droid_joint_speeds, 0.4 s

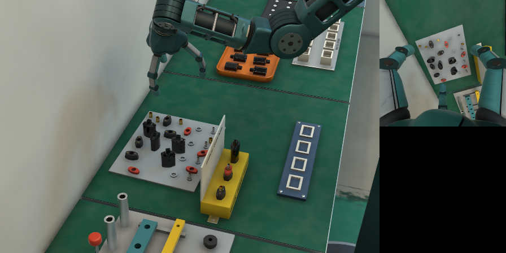R joints -66 38 73 -45 -97 -126, 369 408 204, 7 -18 -98, -100 4 -8, 124, tips 0 -71 153, 61 35 153, -61 35 153. Torso joints 779. Base. Camera -737 895 979, 71 -34 -62, -43 -90 0

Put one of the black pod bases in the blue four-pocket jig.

[0.05, -0.12, 0.03, 0.19, 0.27, -0.12, 0.34, 0.000, 0.023, 0.000, -0.028, -0.017, 0.000, 0.028, -0.017, 0.000, 0.000, 0.000, 0.000, 0.000]
